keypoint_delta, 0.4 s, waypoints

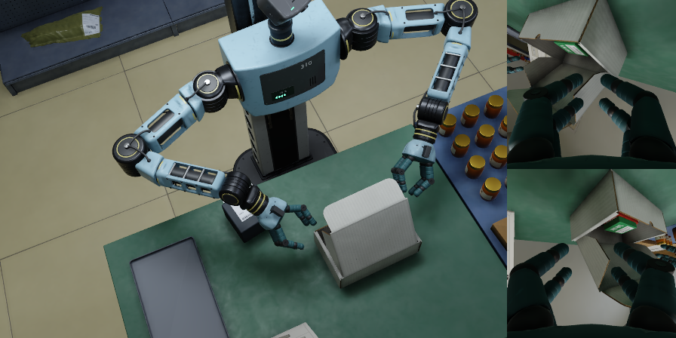R -38 1438 625, 73 60 -33, 48 -10 87, 55, tips 18 -35 131, 19 35 131, -19 35 131, -19 -36 131. L 253 1457 750, -35 46 -82, 91 38 -17, 21, tips 18 19 131, 19 -18 131, -19 -19 131, -19 19 131. Base. Camera 2368, -10 86 50, 99 12 0

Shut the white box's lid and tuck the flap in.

R529372489476512490451557508t500500500i500500500m500500500r500500500 L549471439486553550483536537t500501500i500499500m500500500r500500500 B500500500
